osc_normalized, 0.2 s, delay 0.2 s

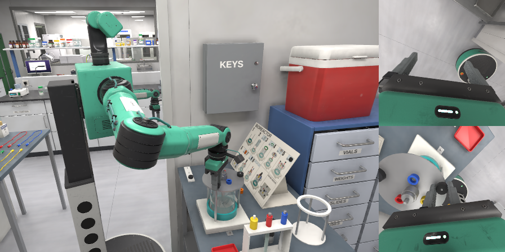R 356 -485 206, 0 0 -100, -83 -56 0, 26. L 482 626 131, 0 0 -100, 0 -100 0, 110. Base. Camera -71 -1137 736, 41 84 -35, 90 -44 -2

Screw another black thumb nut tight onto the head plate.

[0.000, 0.000, 0.000, -0.003, 0.000, -0.644, 0.72, 0.000, 0.000, 0.000, 0.000, 0.000, 0.000, -1.00, 0.000, 0.000, 0.000]
